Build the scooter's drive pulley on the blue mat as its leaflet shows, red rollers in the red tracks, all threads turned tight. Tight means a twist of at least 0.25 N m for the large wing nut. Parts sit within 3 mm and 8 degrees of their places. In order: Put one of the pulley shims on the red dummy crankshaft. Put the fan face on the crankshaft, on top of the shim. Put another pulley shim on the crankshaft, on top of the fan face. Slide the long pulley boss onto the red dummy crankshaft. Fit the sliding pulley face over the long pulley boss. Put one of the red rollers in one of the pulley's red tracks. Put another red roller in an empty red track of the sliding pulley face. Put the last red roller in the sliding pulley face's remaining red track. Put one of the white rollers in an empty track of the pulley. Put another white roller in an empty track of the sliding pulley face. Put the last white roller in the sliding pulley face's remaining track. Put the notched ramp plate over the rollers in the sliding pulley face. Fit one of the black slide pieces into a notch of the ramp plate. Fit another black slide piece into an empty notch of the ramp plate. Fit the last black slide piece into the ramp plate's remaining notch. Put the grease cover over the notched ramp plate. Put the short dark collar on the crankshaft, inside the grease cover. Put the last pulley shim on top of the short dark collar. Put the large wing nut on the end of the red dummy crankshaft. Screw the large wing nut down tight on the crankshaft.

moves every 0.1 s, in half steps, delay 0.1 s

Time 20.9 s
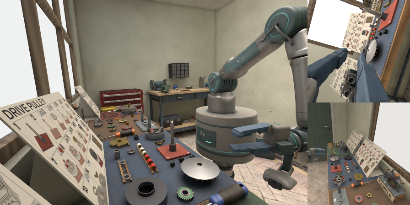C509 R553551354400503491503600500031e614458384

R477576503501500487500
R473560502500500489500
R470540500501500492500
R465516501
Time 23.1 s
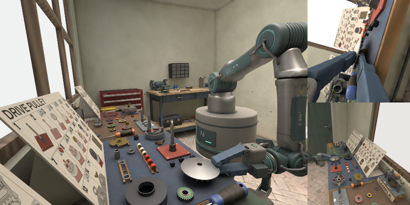C509 R538564353400502491502600500009e602470378

R501462503
R501436503
R500420506499502502500
R495404513499506502500
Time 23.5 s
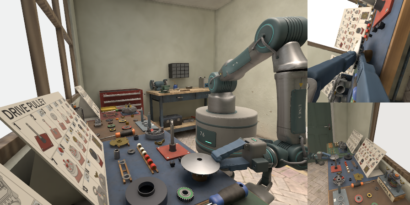C509 R538558353400503491503600501009e601464380

R488398523498510504500
R476408542498510504500
R467428560498510504500
R455452579498512504500
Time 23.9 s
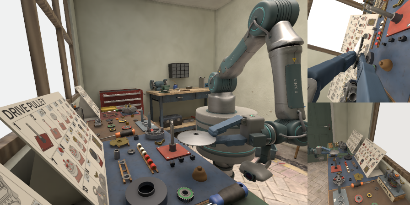C509 R534538359400502496502600500009e598445391

R449470587500512504500
R453486582501510503500
R461492568501508503500
R473494550
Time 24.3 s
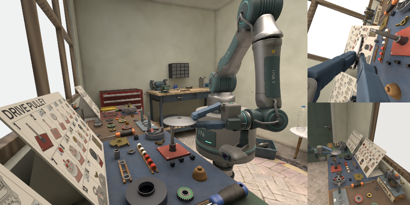C509 R525533373400501502501600500009e592441395

R484496534499504502500
R492496520
hold
R501496503
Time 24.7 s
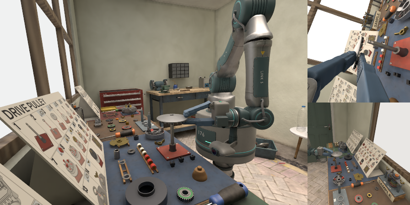C509 R521533380400500505500600500009e588440396

hold
hold
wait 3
R503498523
R506500544
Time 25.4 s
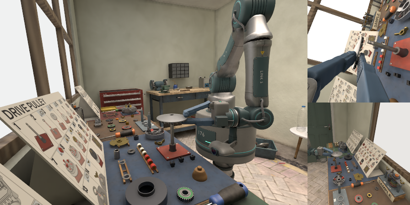C509 R521533381400500505500600500009e588440396

R508502555
R507504551
R507506535
R506510522
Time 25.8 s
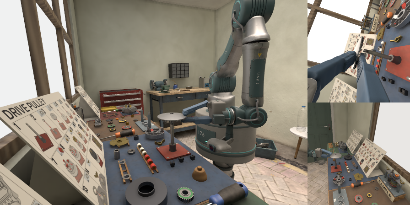C509 R522534389400500505500600500009e588440396

R502510512
R498508506
R497504503
R499502502
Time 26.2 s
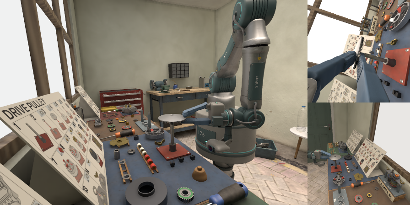C509 R522536392400500505500600500009e588442395

R501504503
R501508503
R501506503
hold
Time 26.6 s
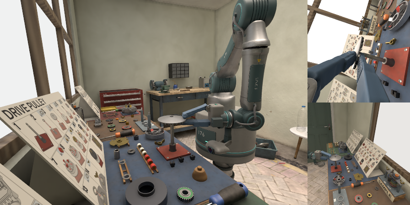C509 R522538392400500505500600500009e588443393

hold
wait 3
R501506503
R501514503
R501516503
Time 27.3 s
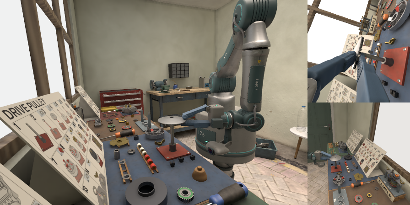C509 R522538392400500505500600500009e588444393

R501512503
hold
R501500503
hold
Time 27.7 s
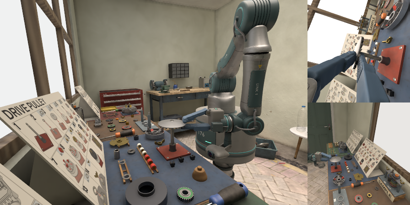C509 R522542392400500505500600500009e587447390

hold
R501518503
R501540503
R501556503
R501558503
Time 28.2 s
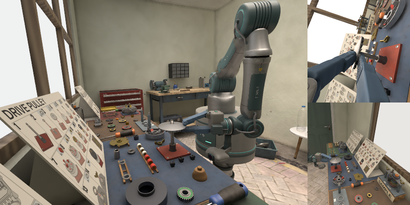C509 R522546392400500505500600500009e587451388

R500552504
R500544504
R501532503
R501524503500500500500
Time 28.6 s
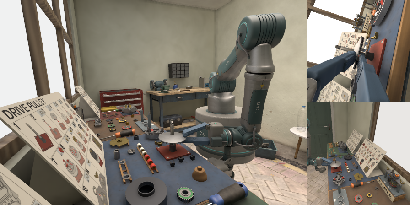C509 R522557392400500505500600500009e586463381

hold
hold
hold
R501498503
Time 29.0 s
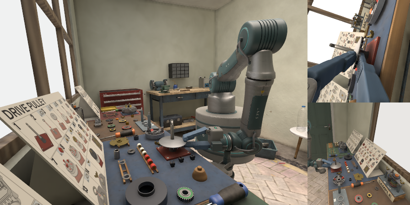C509 R522560392400500505500600500009e586466380

hold
R501498503500500500522
hold
hold
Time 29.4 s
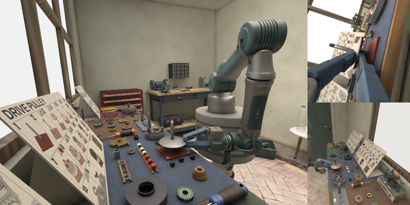C509 R522561392400500505500600500009e586467380

hold
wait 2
R506498502
R516500502
R534500501
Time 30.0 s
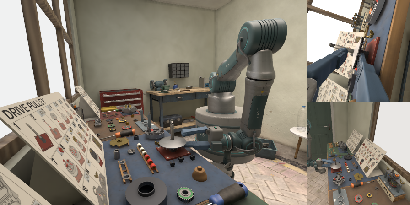C509 R522561392400500505500600500031e586467380

R554500501
R558492500
R548480500502504501500
R525456502509514499500
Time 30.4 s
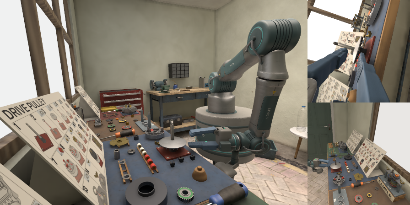C509 R532561391400500505500600500031e596467379

R506430502521532496500
R487418499530546491500
R470420490534554481500
R456436480533558472500
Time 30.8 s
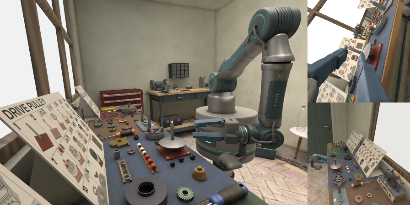C509 R534549391403501523504599513031e597454385

R445454471530558463500
R438478466528556453500
R434492462522554442500
R434502460513548432500
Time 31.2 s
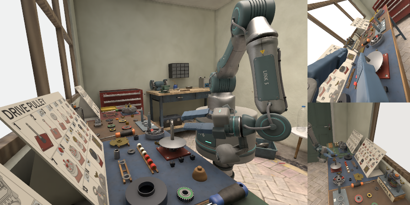C509 R523540385422515560537589526031e583447391

R434504456501540425500
R435506454490530420500
R434506451477520419500
R434508449465510421500
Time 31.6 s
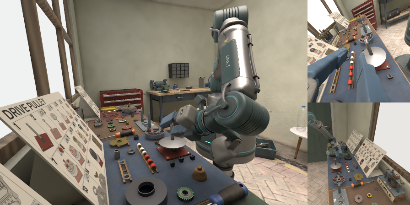C509 R508541374464548580586550509031e561454394

R431508446455500425500
R428508442446490432500
R424508438437480442500
R427514440435474454500
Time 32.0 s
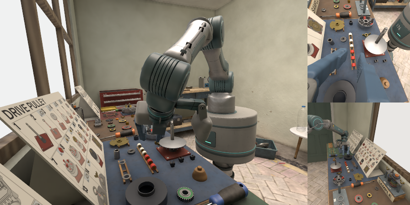C509 R496542364494578563600507501031e549458398

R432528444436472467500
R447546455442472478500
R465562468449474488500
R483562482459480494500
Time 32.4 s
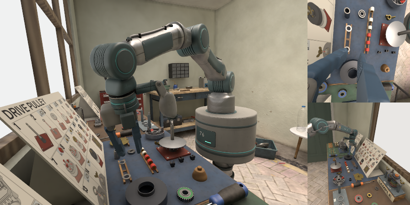C509 R482548352509596525596485522031e537461405

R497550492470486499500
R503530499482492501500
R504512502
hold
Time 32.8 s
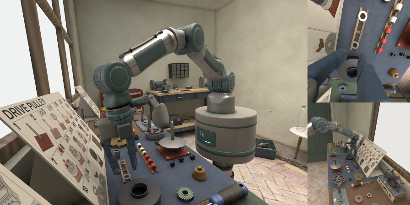C509 R479558349511599505593488536031e535458409

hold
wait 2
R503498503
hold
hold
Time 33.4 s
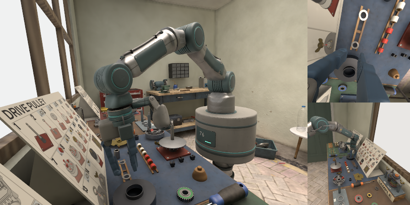C509 R480559349510599505593489536031e535458409

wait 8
R495514517
R490530529498500499500
R489540532
R493536523
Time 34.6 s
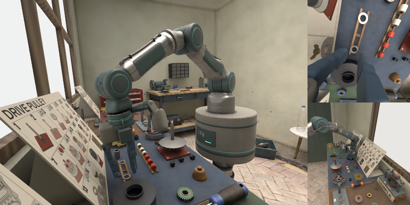C509 R478563353511599504593489536031e534458410

R497528514
R498520506
R499510502
hold
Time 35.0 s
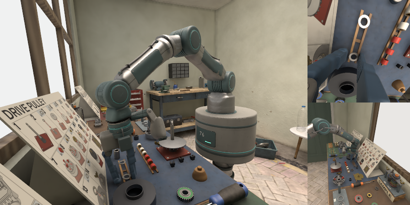C509 R477569355511599504593489536031e532460411

hold
hold
R501496503500500500486
hold
hold
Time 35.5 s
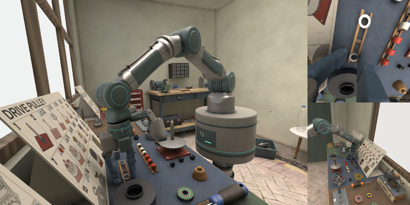C509 R477569354511599504593489536028e532461410

hold
R503498503
R503498503500500500492
hold
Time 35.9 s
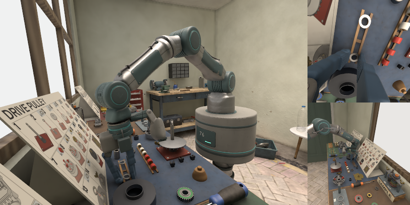C509 R477569354510599504593489536024e532461410

hold
R503474503
R503448503
R504414506
R511396511
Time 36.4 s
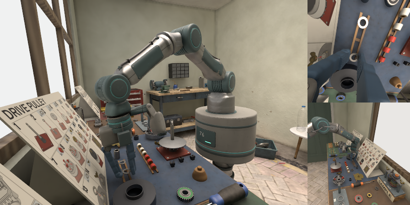C509 R477563355511599504593489536024e533458411

R524388521
R540392534
R562410549
R578430562
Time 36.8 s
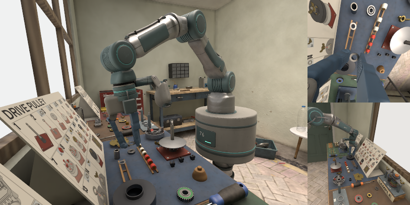C509 R483542359510599504593489536024e539444417

R590458571
R594476577
R595490578
R593494575
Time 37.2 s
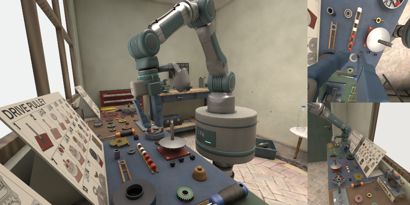C509 R501534373510599504593490536024e552426428

R581496566
R566498555
R549498539
R532498526
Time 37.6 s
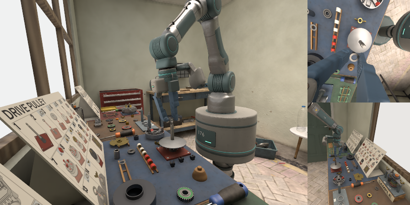C509 R516534386510599504593489536024e563416438

R518498514
hold
hold
hold
